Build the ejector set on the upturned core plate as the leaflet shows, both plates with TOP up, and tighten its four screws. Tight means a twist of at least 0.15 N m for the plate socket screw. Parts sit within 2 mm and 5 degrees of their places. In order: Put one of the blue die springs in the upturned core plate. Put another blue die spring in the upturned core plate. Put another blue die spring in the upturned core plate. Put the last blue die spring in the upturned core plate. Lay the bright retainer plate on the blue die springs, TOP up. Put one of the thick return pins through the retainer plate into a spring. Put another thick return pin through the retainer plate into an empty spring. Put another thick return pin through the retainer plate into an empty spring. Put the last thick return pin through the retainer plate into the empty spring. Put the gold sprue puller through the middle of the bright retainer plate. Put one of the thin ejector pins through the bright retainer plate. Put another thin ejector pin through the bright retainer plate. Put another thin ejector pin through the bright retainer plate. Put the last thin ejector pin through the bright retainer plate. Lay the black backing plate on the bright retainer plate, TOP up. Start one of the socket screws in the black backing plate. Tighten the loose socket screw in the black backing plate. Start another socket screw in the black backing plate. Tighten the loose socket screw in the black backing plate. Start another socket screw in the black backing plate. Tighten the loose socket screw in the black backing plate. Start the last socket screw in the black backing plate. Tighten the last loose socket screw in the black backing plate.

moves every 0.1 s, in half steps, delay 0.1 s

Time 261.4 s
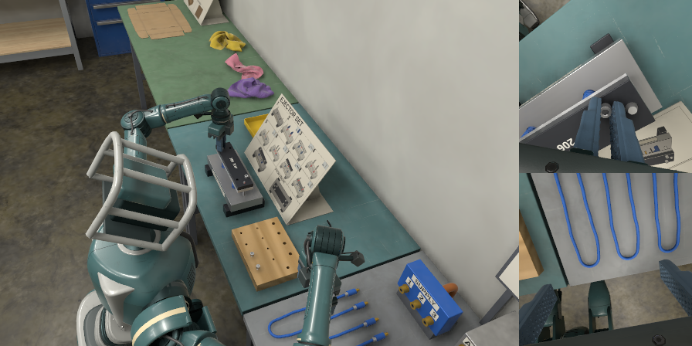C543 R549725382500600500540500408110e531698314 L481750548499600500559501581011e411715535

L500500500500608500500
L500500500500608500500
L499500498500606500500
L499500498500608500500
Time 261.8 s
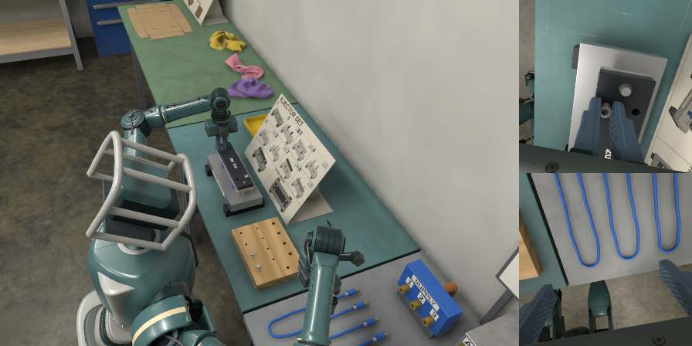C543 R549725382500600500540500408110e531698314 L482750549499600500597501523011e411715535

L497500499500608500500e496494498
L497500499500608500500
L497500499500608500500
L496500498499608503500
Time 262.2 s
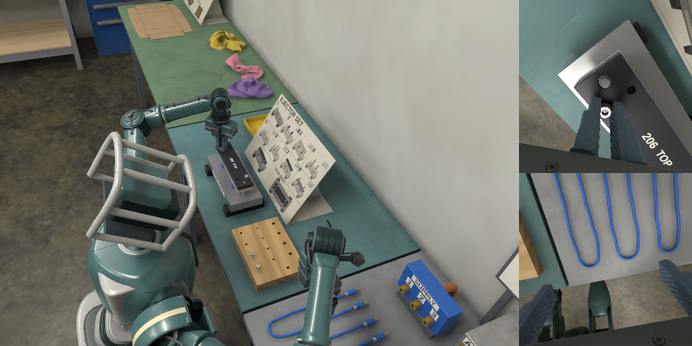C543 R549725382500600500540500408110e531698314 L482750548500600500578500437011e411715535

L494500499499608503500
L496500500501606502500
L496500500501606502500
L494498502501608502500
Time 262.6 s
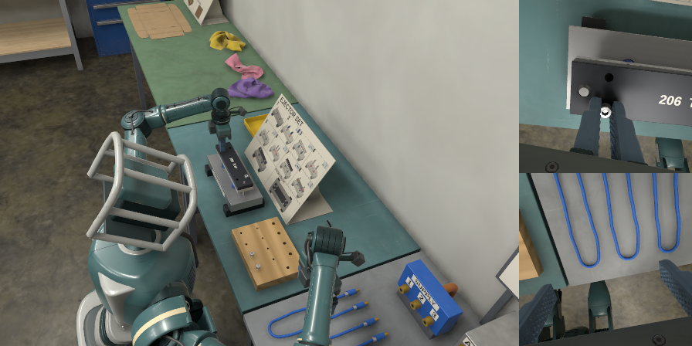C543 R549725382500600500540500408110e531698314 L482750548500600500518500402011e411716535

L494498502501608502500e500498500
L494498502501606502500
L495498503501608502500
L495498503501608502500
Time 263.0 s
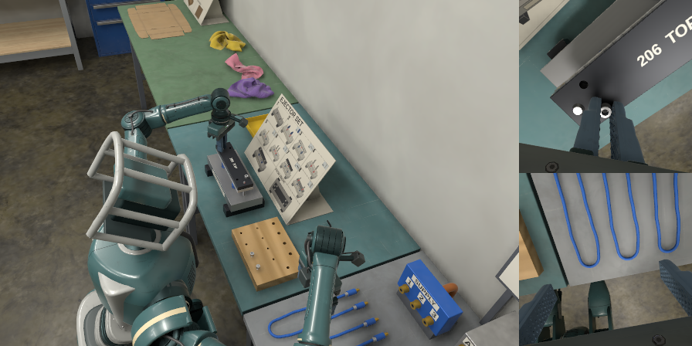C543 R549725382500600500540500408110e531698314 L482750548500600499441499419011e411716535

L495498503501608502500e499494498
L496498505503606501500
L496498505503606501500
L496498505502606499500
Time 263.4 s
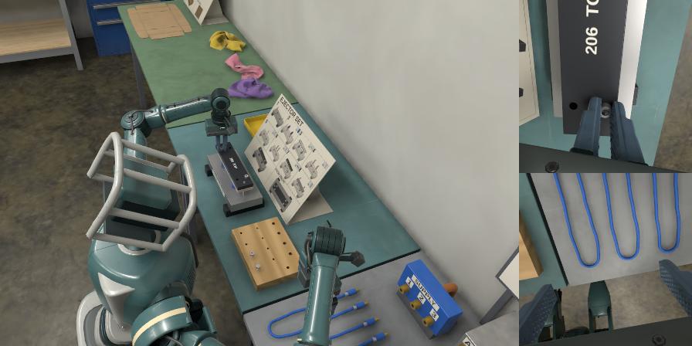C543 R549725382500600500540500408110e531698314 L482750548500600499401499488011e411715535

L498498504502606499500
L498498504502606499500
L498498504502608499500
L498498504502602499500e500496500
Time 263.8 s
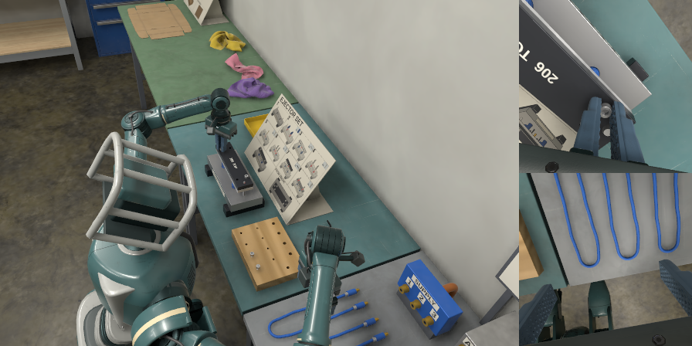C543 R549725382500600500540500408110e531698314 L481750548499600499429500571011e411716535

L499498503502562499500
hold
hold
L499498503501500502500
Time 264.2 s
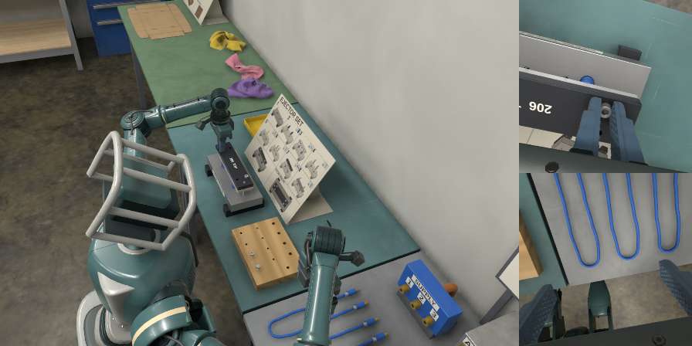C543 R549725382500600500540500408110e531698314 L481750548500600499461500592011e411716535

hold
hold
L499498503502498499510
L499498503502498499509
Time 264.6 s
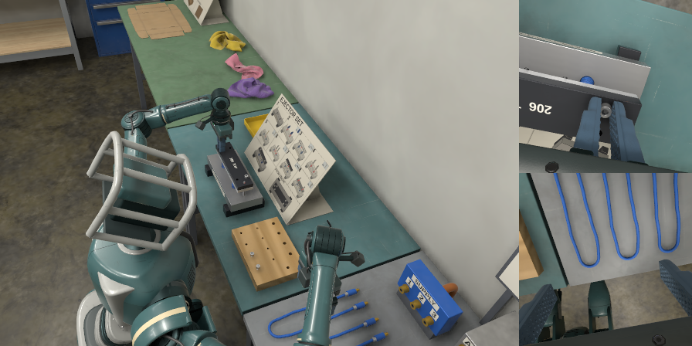C543 R549725382500600500540500408110e531698314 L481750548499600499462500592011e411716535

hold
hold
L502500499500492500500
L500500500500454500500
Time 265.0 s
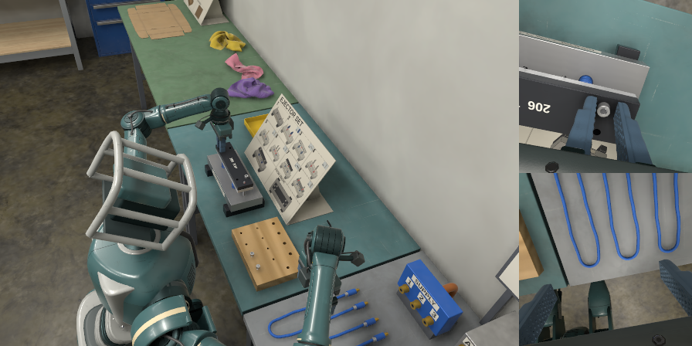C543 R549725382500600500540500408110e531698314 L481750548499600500461500592020e411716535

L500500500500414500500
L500500500500396500500
L500500500500394500500
L500500500500392500500e499494498
